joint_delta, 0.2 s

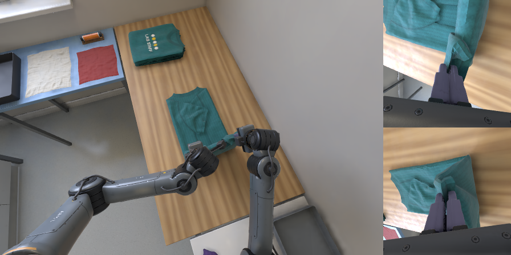R joints -7 -9 0 116 -2 -89 -112, 452 -188 229, 35 13 -93, -87 -32 -38, 8. L joints 28 14 -78 107 36 -104 151, 383 -5 229, 35 13 -93, -87 -32 -38, 5. Torso joints 629. Base. Head 2 69. Camera 215 2 936, 36 1 -93, 3 -100 0

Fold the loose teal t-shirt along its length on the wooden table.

R500501498499501501502496 L500501500500500500500495 B548518500
